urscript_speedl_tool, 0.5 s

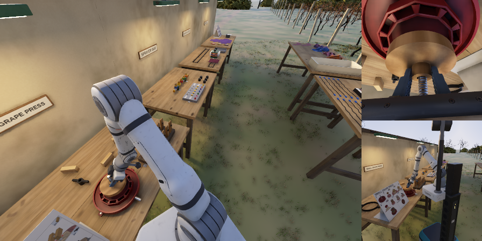R -368 726 328, -53 82 -21, 38 1 -92, 35. Base. Camera 844, 0 67 75, 100 0 0

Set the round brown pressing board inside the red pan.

speedl(in_tool([0.056, 0.000, 0.083, 0.00, 0.00, 0.00]), a=5)
rq_move(254)
set_base([0.000, 0.000, 0.000])
